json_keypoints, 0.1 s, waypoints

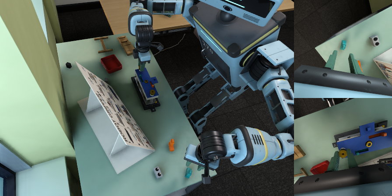R 492 -99 111, 0 0 -100, 15 99 0, 23. L 519 444 93, 0 -1 -100, 69 -73 1, 36. Base. Camera 857 549 874, -32 -49 -81, -89 44 9
{"right": {"points": [492.4, -100.0, 231.4, 488.5, -120.9, 111.3, 495.1, -78.1, 111.5]}, "left": {"points": [518.7, 444.3, 212.7, 538.5, 423.3, 92.9, 500.0, 463.8, 92.5]}, "base": [0.0, 0.0, 0.000]}

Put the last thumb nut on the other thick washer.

{"right": {"points": [492.9, -100.0, 230.5, 484.6, -115.5, 110.6, 499.4, -84.5, 110.4]}, "left": {"points": [519.3, 443.6, 212.4, 539.2, 422.6, 92.6, 501.1, 463.5, 92.2]}, "base": [0.0, -0.2, 0.000]}
